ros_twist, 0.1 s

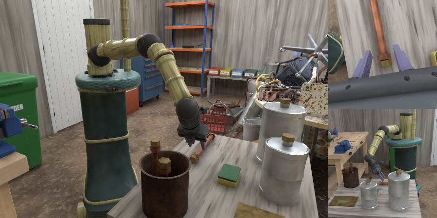R 546 342 73, -38 38 -85, 71 71 0, 46. Camera 1297 -23 500, -91 27 -31, 29 96 0

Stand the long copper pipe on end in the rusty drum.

twist: {linear: {x: -0.052, y: 0.037, z: -0.100}, angular: {x: 0.00, y: 0.00, z: 0.00}}
gripper: {position: 0.046}
